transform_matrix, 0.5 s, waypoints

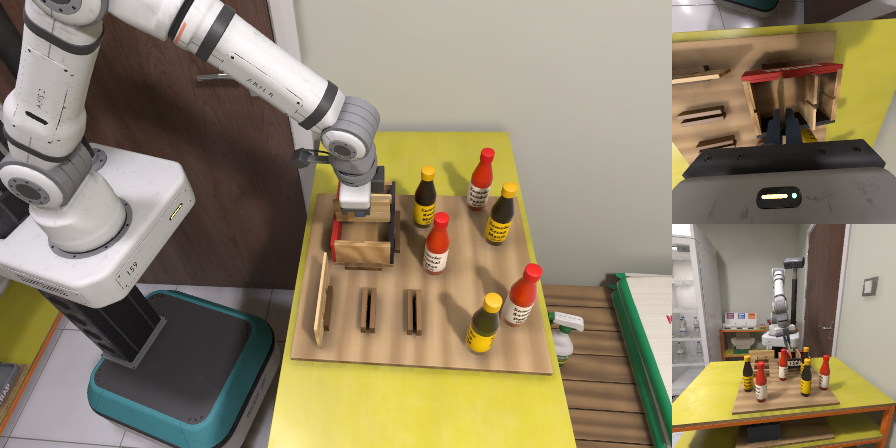R 580 160 966, -4 20 -98, -26 94 21, 5. Base. Camera 780 -364 1600, -28 58 -77, 93 35 -7
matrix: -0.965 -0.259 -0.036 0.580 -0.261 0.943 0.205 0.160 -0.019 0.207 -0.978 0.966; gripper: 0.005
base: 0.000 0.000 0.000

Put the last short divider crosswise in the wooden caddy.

matrix: -0.965 -0.260 -0.022 0.582 -0.261 0.962 0.075 0.165 0.002 0.078 -0.997 0.962; gripper: 0.000
